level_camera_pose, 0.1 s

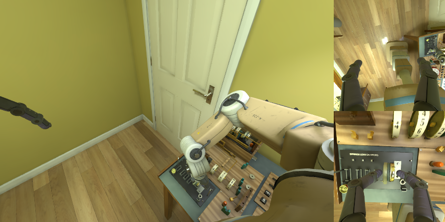R 158 688 283, 20 97 17, 65 0 -76, 33, tips 0 -25 146, 0 24 146. L -331 210 169, 0 100 0, 87 0 50, 126, tips 0 75 146, 0 -74 147. Base. Head -30 40. Camera 740, 0 65 76, 100 0 0
R540672321520597517565500424033t500500500i500500500 L417553292500600500587500550126t500500500i500500500 B500500500 E500500

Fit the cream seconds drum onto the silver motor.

Ri500501500 E501500
